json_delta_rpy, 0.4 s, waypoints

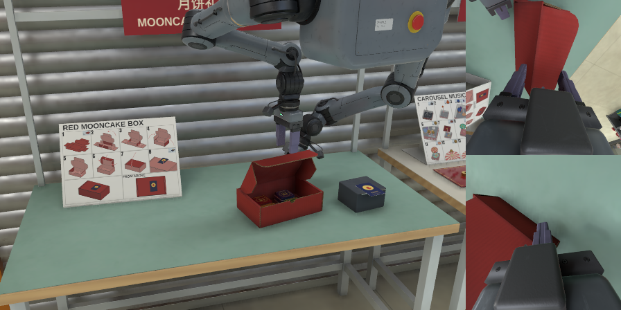R 440 -66 72, 6 50 -86, 60 -71 -37, 0. L 301 15 248, 1 0 -100, -100 0 -1, 66. Base. Camera -854 798 775, 83 -42 -37, -46 -89 -1

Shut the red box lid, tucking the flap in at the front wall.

{"right": {"position": {"x": -0.9, "y": 3.4, "z": -1.2}, "rotation": {"roll": -0.2, "pitch": -0.1, "yaw": -0.3}, "grip": 0.01}, "left": {"position": {"x": -1.3, "y": -5.5, "z": -1.3}, "rotation": {"roll": -0.2, "pitch": 0.2, "yaw": 0.0}, "grip": 0.71}}
